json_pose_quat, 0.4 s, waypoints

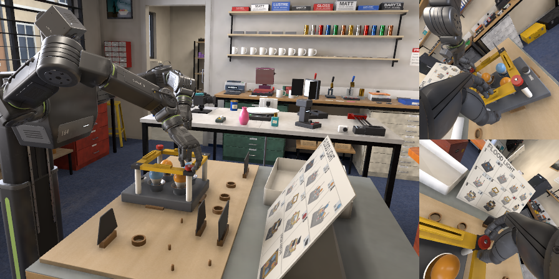R 592 -121 161, 0 0 -100, 92 -39 0, 33, tips 13 16 105, 20 62 105, 6 62 105, -8 34 55, -18 32 50. L 486 90 186, 1 0 -100, -25 97 0, 34, tips 13 -16 104, 20 -63 105, 5 -63 105, -8 -34 55, -18 -33 50. Base. Camera 859 -964 476, -23 94 -26, 97 25 3
{"right": {"position": [0.592, -0.121, 0.161], "rotation": [0.001, 0.834, 0.552, -0.002], "gripper": 0.033, "thumb": [0.013, 0.016, 0.105], "index": [0.020, 0.062, 0.105], "middle": [0.006, 0.062, 0.105], "ring": [-0.008, 0.034, 0.055], "little": [-0.018, 0.032, 0.050]}, "left": {"position": [0.486, 0.090, 0.186], "rotation": [0.004, -0.127, 0.992, 0.002], "gripper": 0.034, "thumb": [0.013, -0.016, 0.104], "index": [0.020, -0.063, 0.105], "middle": [0.005, -0.063, 0.105], "ring": [-0.008, -0.034, 0.055], "little": [-0.018, -0.033, 0.050]}, "base": [0.000, 0.000, 0.000]}

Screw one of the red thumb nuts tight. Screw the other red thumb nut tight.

{"right": {"rotation": [0.001, 0.833, 0.554, 0.001], "index": [0.019, 0.062, 0.105], "middle": [0.005, 0.063, 0.106], "little": [-0.018, 0.033, 0.050]}, "left": {"position": [0.427, 0.053, 0.167], "rotation": [-0.002, 0.039, 0.999, 0.000], "thumb": [0.014, -0.016, 0.104], "middle": [0.005, -0.062, 0.105], "ring": [-0.008, -0.034, 0.056], "little": [-0.017, -0.032, 0.050]}}
